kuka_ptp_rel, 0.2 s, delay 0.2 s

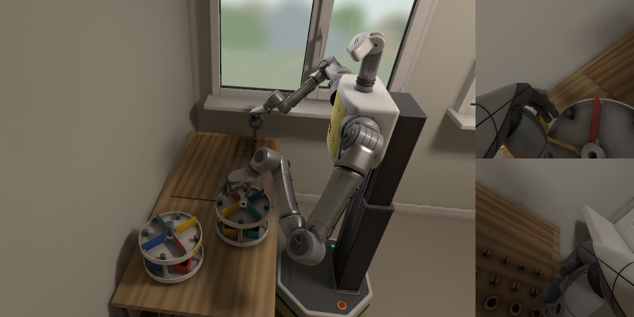R joints -6 84 -36 116 17 -40 82, 470 -533 137, 0 0 -100, 96 -28 0, 16, tips 15 28 134, 16 72 135, 7 48 72, -11 45 64. L joints 23 44 -46 140 16 -98 66, 496 185 236, 0 -1 -100, -100 1 0, 65, tips 12 -10 134, 25 -91 135, 7 -91 135, -11 -43 71. Torso joints 810. Base. Camera 394 1145 1129, 9 -80 -59, -99 -12 2

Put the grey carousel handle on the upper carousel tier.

R: PTP_REL {A1 3.32, A2 -2.62, A3 -1.87, A4 5.02, A5 -0.58, A6 -6.44, A7 -1.39}
R: GRIP(0.8)
R: SET_thumb({thumb_x -1.0, thumb_y 0.0, thumb_z 0.9})
R: SET_middle({middle_x 0.0, middle_y 1.0, middle_z -0.8})
L: PTP_REL {A1 -3.84, A2 6.73, A3 5.58, A4 -1.43, A5 6.20, A6 9.47, A7 -6.57}
L: GRIP(64.9)
